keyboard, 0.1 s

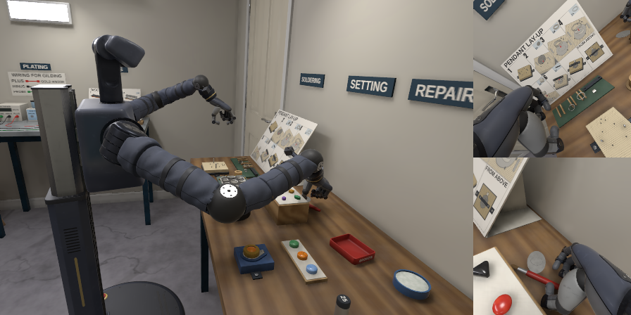R 272 437 897, -16 96 22, 80 -1 61, 15, tips 17 25 107, 17 66 108, 7 44 74, -10 40 66, -21 39 59. L -56 261 1307, 0 100 0, -99 0 -16, 19, tips 17 -23 106, 17 -70 107, 6 -43 74, -10 -40 66, -21 -39 60. Base. Camera 464, 1 31 95, 100 -3 0

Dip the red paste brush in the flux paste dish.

R> x3 index 0 -1 0 little 0 0 1 L> x1
